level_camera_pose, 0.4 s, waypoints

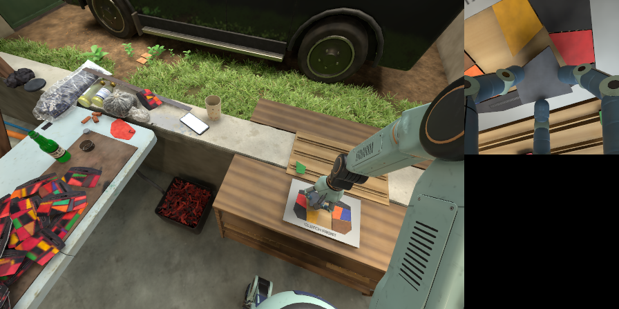R 334 744 270, 0 100 2, -29 -1 96, 41, tips 0 -29 146, 24 13 146, -25 14 146. Base. Camera 808, 0 84 54, 100 0 0
R583686317500600502471499596041t500500500i500500500m500500500 B500500500

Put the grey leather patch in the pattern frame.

R582691315500600501463499593026t500502499i497499499m504498499
